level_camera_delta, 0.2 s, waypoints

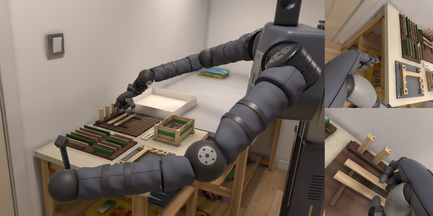R -155 564 1460, 0 100 0, -88 0 48, 16, tips 17 25 107, 17 68 108, 6 43 74, -10 40 66, -22 39 59. L -163 498 812, 59 26 77, 77 -49 -42, 96, tips 15 12 123, 21 -106 124, 4 -106 125, -13 -107 122, -28 -104 102. Camera 609, 1 34 94, 100 -4 0

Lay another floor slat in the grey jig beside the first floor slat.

R501517500500500500501t500500500m500500500r500500500l500499500 L500500500
